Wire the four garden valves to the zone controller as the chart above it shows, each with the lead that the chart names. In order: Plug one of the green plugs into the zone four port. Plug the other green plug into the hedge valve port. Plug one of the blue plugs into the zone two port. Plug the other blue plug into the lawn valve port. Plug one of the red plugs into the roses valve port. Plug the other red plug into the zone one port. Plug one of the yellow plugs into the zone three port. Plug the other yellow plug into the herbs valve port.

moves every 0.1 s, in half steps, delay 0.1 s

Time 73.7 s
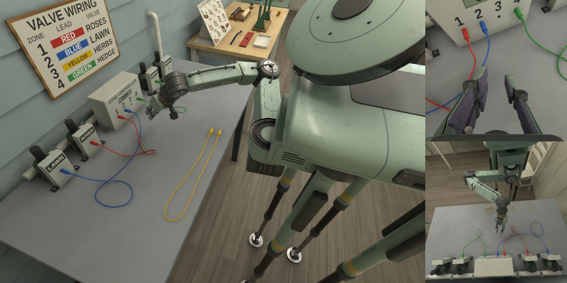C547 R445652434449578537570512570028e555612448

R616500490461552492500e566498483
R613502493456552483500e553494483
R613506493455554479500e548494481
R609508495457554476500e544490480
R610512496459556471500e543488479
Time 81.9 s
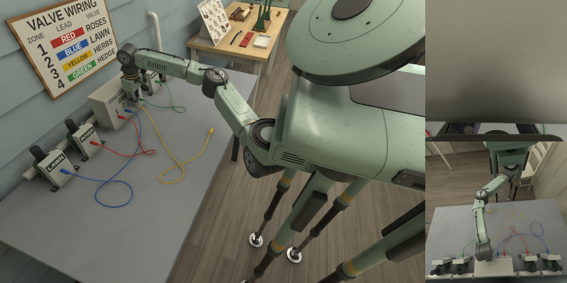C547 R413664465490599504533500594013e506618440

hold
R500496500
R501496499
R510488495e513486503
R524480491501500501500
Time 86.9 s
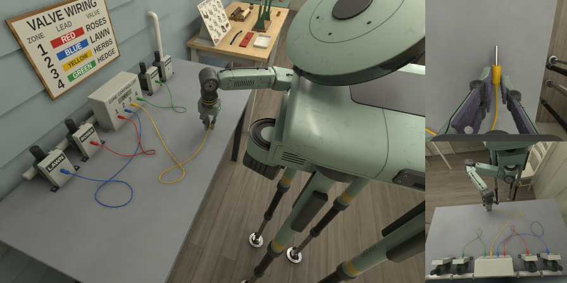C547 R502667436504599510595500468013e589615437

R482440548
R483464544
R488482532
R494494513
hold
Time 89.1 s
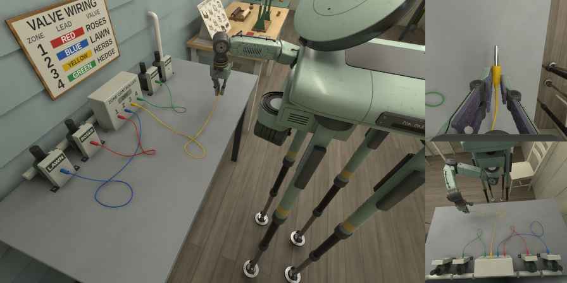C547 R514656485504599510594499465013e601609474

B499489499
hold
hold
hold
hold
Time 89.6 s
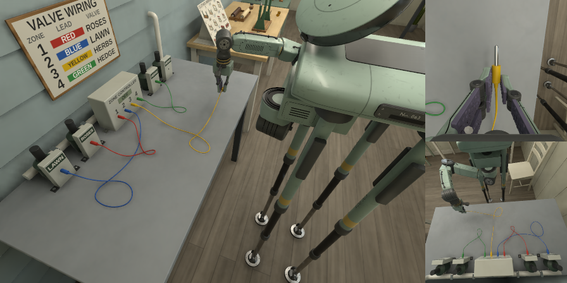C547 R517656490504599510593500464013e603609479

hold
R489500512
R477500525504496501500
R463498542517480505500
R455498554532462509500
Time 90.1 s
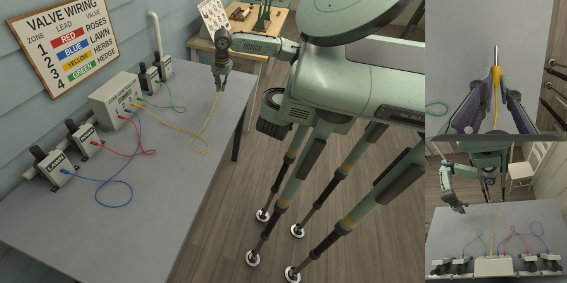C547 R514656493504599511594500465013e601609480

R455498559545452513500e511514499
R457500561553446515500e532520491
R456500565553442512500e529524491
R452500572548438503500e520524496
R445502577537438485500e486508509
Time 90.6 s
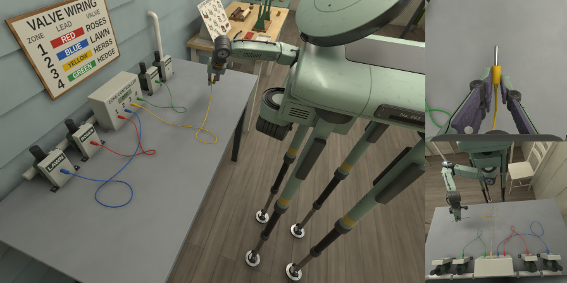C547 R503655508482587545598514511013e603613480

R441504579528442471500e459494520
R437506578522444463500e434484527
R434510575519446455500e415480529
R432514565514452445500e388466527
R433516555512460438500e364462521
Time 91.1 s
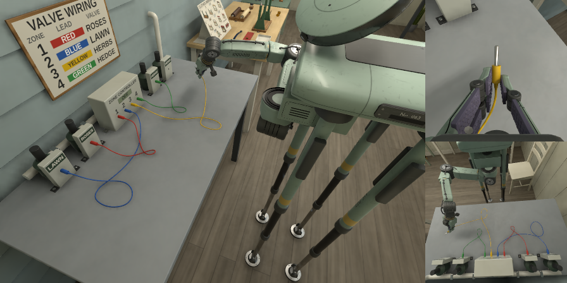C547 R486657529477581553577482561013e590611486

R428516548514464433500
R427520543514468433500
R428520536512478447500
R430518531511486464500
R448514523506494481500e421512489
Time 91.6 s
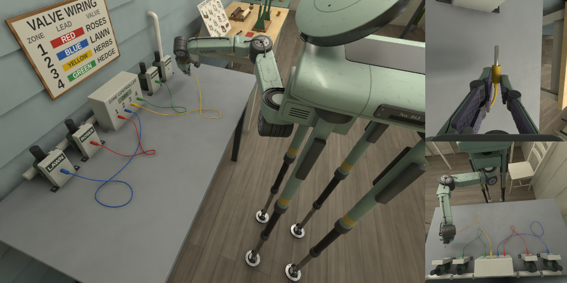C547 R467662542507581559534443575013e552606489

R467508513502498494500
R485502505
R493502502
hold
hold
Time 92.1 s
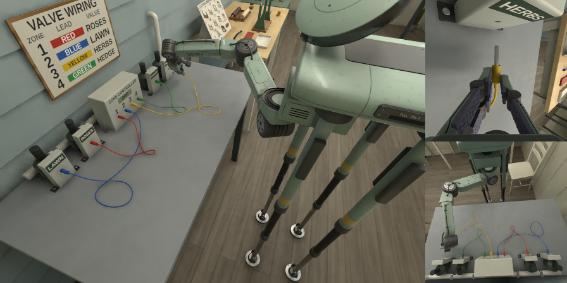C547 R459664545512578561527438574013e540609487

R490500505500498500500
R481498510
R474500512499498499500
R475500510
R481500507
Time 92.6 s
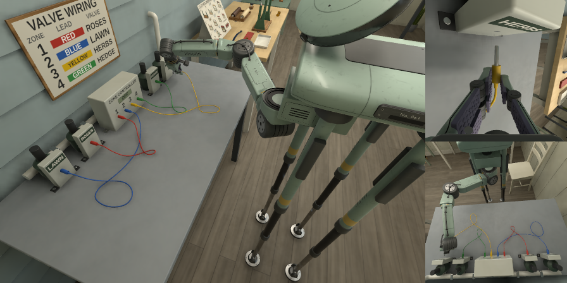C547 R456664547511579561526439575013e536610487

R485498505
R486500507
R485500505
R482500505
R476500506
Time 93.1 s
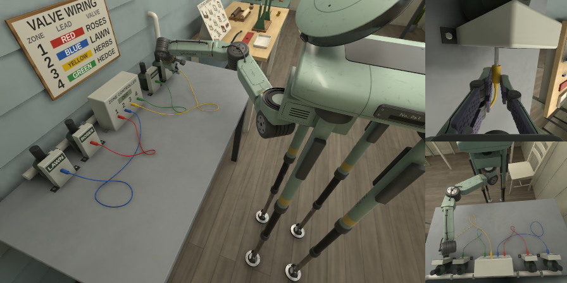C547 R451664549512579561526439575013e531612485

R475500504
R475500504
R475500504
R475500504
R475498504
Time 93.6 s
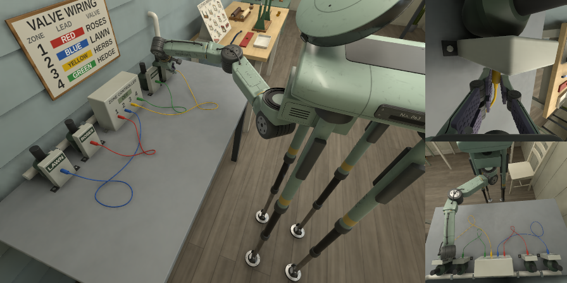C547 R447665550513579560526439575013e524615483

R477498501
R482498500
hold
hold
R493500499e511488502
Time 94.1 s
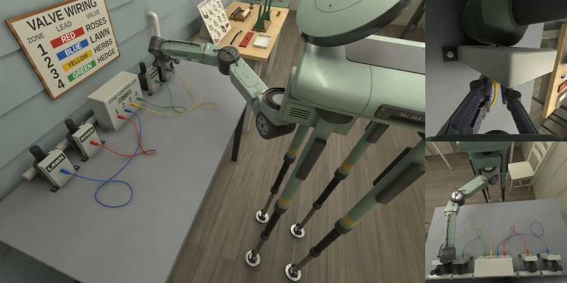C547 R445665551514579560526439575013e521616482

R503500500
R504498498
hold
hold
R500498497500500500515
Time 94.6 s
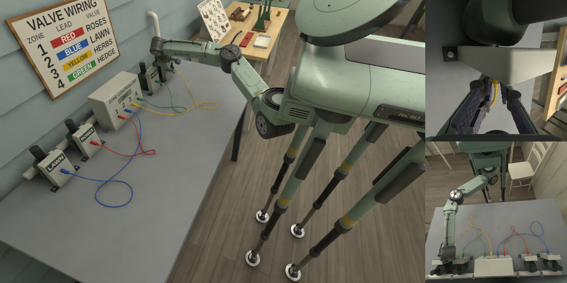C547 R445665551511578561526438575013e523614483

hold
hold
R503498500
R507490493
R513480482
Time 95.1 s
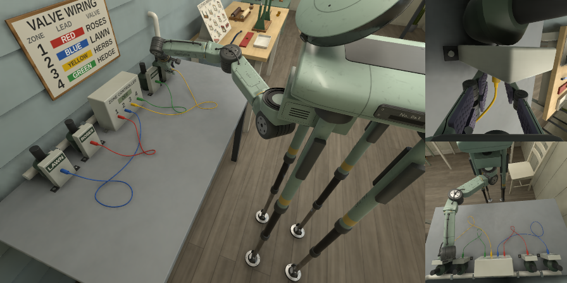C547 R445664551511578561526438575028e523614483

R531466468499498507500
R550458459498494517500
R570460463496492526500
R584464468494490534500e665496528
R591470476494488537500
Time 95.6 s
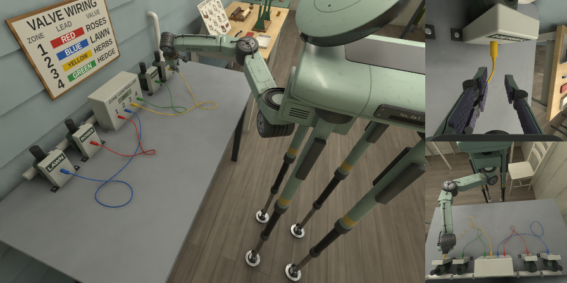C547 R456656543500580561529442576028e544606487

R592476483494488537500
R586484488496488531500
R573488493496492526500e621526481
R551494497498496514500e577514483
R530498500499498504500
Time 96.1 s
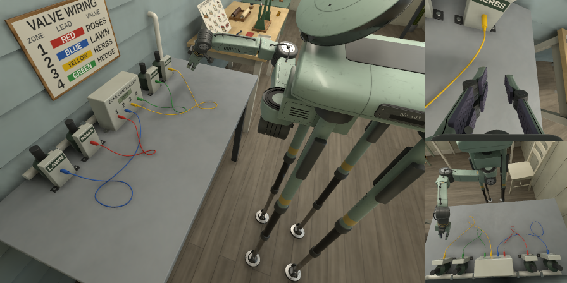C547 R478650538470577556537455581028e585612488

R513500501
hold
hold
R500500500
hold
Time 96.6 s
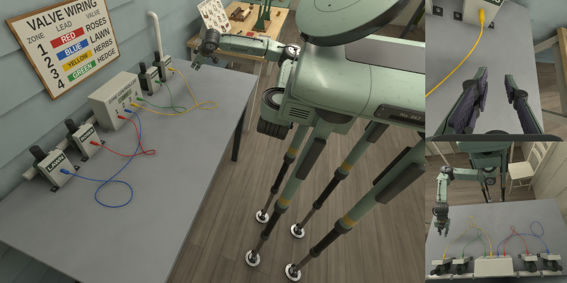C547 R482649538468577556537456582028e590613486

hold
hold
hold
hold
hold
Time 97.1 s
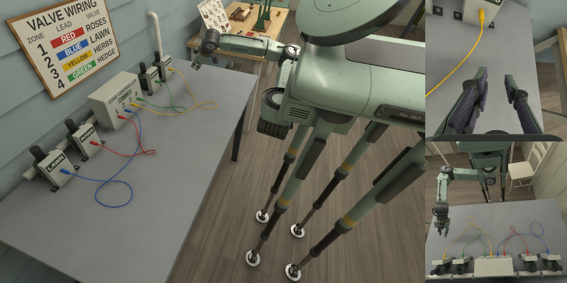C547 R482649538468577556537456582028e590612486

done
